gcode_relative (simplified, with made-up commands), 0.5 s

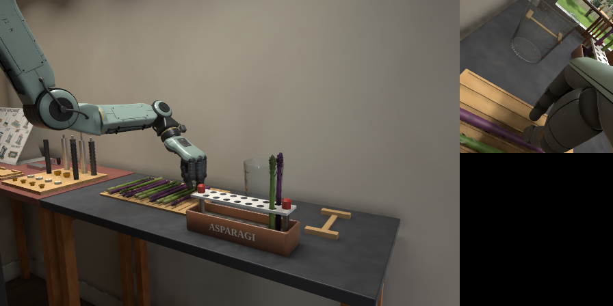R 401 -434 54, -2 -3 -100, -64 -77 3, 2, tips 19 41 148, 21 71 150, 8 53 90, -13 48 80. Base. Camera -639 -500 354, 98 -5 -18, -5 -100 0

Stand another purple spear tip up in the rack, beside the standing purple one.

G91 G1 X5.7 Y9.0 Z-9.7 A0.0 B0.0 C0.0 S3.3
